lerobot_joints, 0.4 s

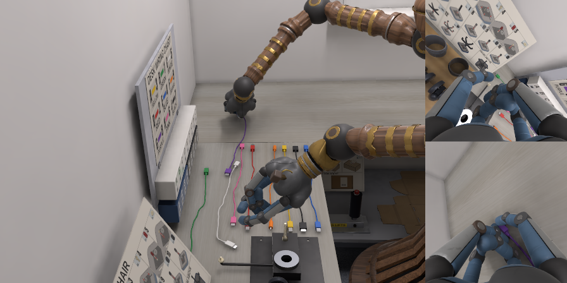R joints 38 99 -127 89 62 -82 -45, 777 -474 25, 19 -69 -70, -18 67 -72, 0, tips 0 21 142, 13 -2 174, 0 -23 110, -6 3 173. L joints 96 110 -100 135 43 -44 -100, 630 520 241, 76 16 -63, 62 13 78, 0, tips 0 -21 144, 20 0 178, 0 23 108, -20 0 178. Torso joints 188. Base. Camera 508 1443 962, 17 -85 -49, -98 -17 -6
{"right_j1.pos": 37.9, "right_j2.pos": 99.0, "right_j3.pos": -127.0, "right_j4.pos": 89.2, "right_j5.pos": 62.5, "right_j6.pos": -82.1, "right_j7.pos": -45.2, "right_grip.pos": 0, "right_thumb_x.pos": 0.0, "right_thumb_y.pos": 21.0, "right_thumb_z.pos": 142.3, "right_index_x.pos": 12.8, "right_index_y.pos": -2.2, "right_index_z.pos": 174.0, "right_middle_x.pos": 0.0, "right_middle_y.pos": -22.8, "right_middle_z.pos": 109.5, "right_ring_x.pos": -5.9, "right_ring_y.pos": 2.7, "right_ring_z.pos": 173.0, "left_j1.pos": 96.3, "left_j2.pos": 109.8, "left_j3.pos": -99.7, "left_j4.pos": 135.0, "left_j5.pos": 42.9, "left_j6.pos": -44.3, "left_j7.pos": -100.4, "left_grip.pos": 0, "left_thumb_x.pos": 0.0, "left_thumb_y.pos": -21.1, "left_thumb_z.pos": 143.6, "left_index_x.pos": 20.3, "left_index_y.pos": 0.0, "left_index_z.pos": 178.4, "left_middle_x.pos": 0.0, "left_middle_y.pos": 23.5, "left_middle_z.pos": 108.3, "left_ring_x.pos": -19.9, "left_ring_y.pos": -0.2, "left_ring_z.pos": 178.4, "t1.pos": 187.9, "forward.pos": 0.0, "left.pos": 0.0, "turn_left.pos": 0.0}

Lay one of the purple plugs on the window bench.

{"right_j1.pos": 37.7, "right_j2.pos": 98.3, "right_j3.pos": -127.4, "right_j4.pos": 88.6, "right_j5.pos": 62.3, "right_j6.pos": -81.6, "right_j7.pos": -45.2, "right_grip.pos": 0, "right_thumb_x.pos": 0.0, "right_thumb_y.pos": 33.9, "right_thumb_z.pos": 121.8, "right_index_x.pos": 13.0, "right_index_y.pos": 1.6, "right_index_z.pos": 172.3, "right_middle_x.pos": 0.0, "right_middle_y.pos": -25.5, "right_middle_z.pos": 113.4, "right_ring_x.pos": -7.1, "right_ring_y.pos": 5.9, "right_ring_z.pos": 172.7, "left_j1.pos": 96.2, "left_j2.pos": 110.0, "left_j3.pos": -99.6, "left_j4.pos": 134.9, "left_j5.pos": 43.2, "left_j6.pos": -44.3, "left_j7.pos": -100.5, "left_grip.pos": 0, "left_thumb_x.pos": 0.0, "left_thumb_y.pos": -33.9, "left_thumb_z.pos": 121.7, "left_index_x.pos": 20.2, "left_index_y.pos": 0.1, "left_index_z.pos": 178.4, "left_middle_x.pos": 0.0, "left_middle_y.pos": 25.6, "left_middle_z.pos": 113.0, "left_ring_x.pos": -19.4, "left_ring_y.pos": -0.2, "left_ring_z.pos": 177.8, "t1.pos": 186.8, "forward.pos": 0.1, "left.pos": -0.1, "turn_left.pos": 0.0}
